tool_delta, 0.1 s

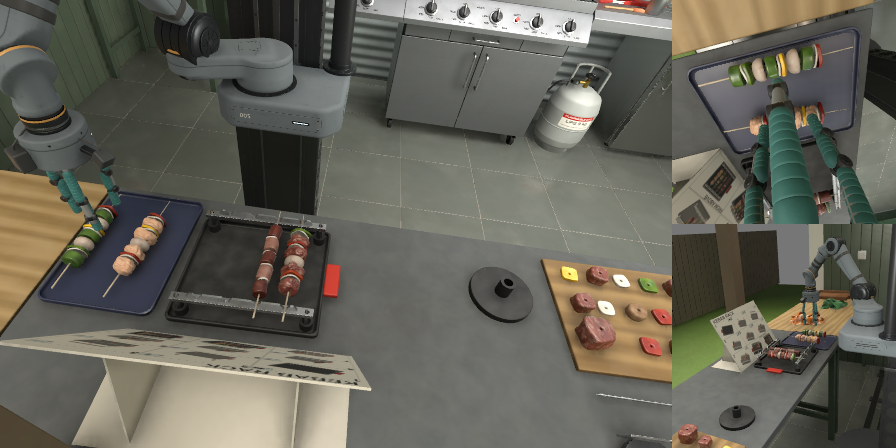R -427 586 538, 1 100 0, -39 0 92, 66. Base. Camera 1499, 7 73 67, 100 -9 0

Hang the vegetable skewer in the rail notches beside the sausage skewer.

R527516522500501501500 B500500500
